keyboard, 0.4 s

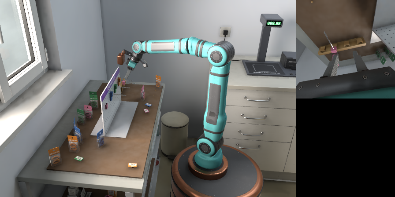R -152 801 1818, -42 90 6, -15 -1 -99, 42. Camera 1768, -1 48 88, 100 1 0

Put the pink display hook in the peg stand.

> a5 f24 w35 j1
